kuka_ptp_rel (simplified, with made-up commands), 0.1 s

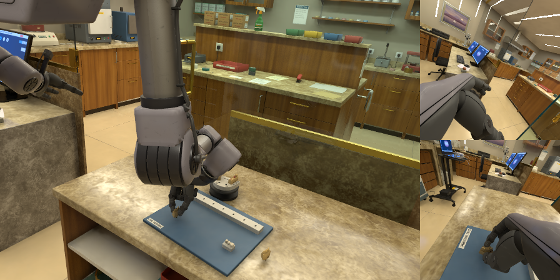R joints -10 8 90 44 -77 -56, 289 -208 39, -32 11 -94, 56 82 -10, 0, tips 13 35 123, 21 57 125, 5 43 67, -11 40 59, -27 38 54. L joints -28 10 132 156 41 -75, 422 217 310, 80 -37 -47, -43 -90 -3, 96, tips 15 12 123, 26 -105 124, 5 -106 125, -16 -106 122, -40 -102 103. Torso joints 727. Base. Camera -429 -424 580, 90 18 -39, 23 -97 9

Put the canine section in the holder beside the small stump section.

R: PTP_REL {A1 -0.16, A2 0.40, A3 1.13, A4 0.24, A5 -0.23, A6 1.34}
R: GRIP(0.2)
R: SET_little({little_x 0.0, little_y 0.6, little_z -1.1})
